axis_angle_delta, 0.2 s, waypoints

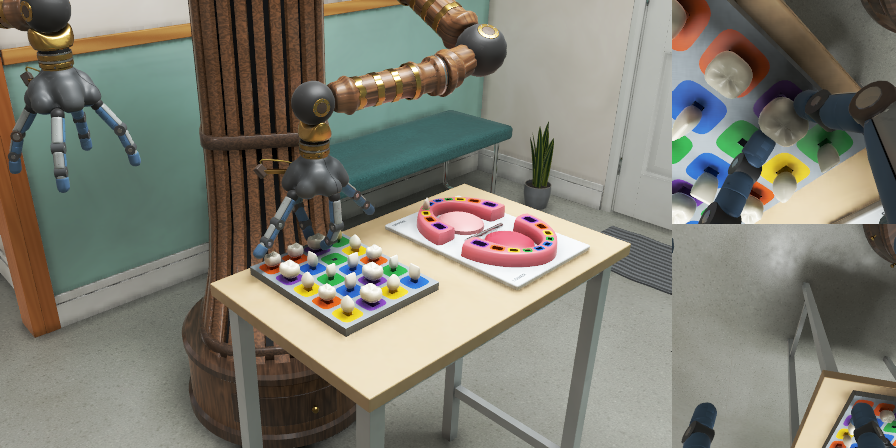R 556 -378 231, 0 0 -100, 0 100 0, 195, tips 0 -110 179, 109 0 179, 0 109 179, -109 0 179. L 587 77 47, 0 0 -100, -84 -54 0, 29, tips 0 24 179, 143 0 160, 0 -24 179, -146 0 157. Base. Camera 1859 -44 689, -89 11 -43, 13 99 -2

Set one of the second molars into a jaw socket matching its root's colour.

right position: 0.0 0.0 0.0
left position: 0.0 0.0 0.0; gripper: 1.4; thumb: 0.0 -0.3 -0.1; index: 0.3 0.0 -0.3; middle: 0.0 0.4 -0.2; ring: 0.1 0.0 0.1
base: 0.0 0.0 0.0
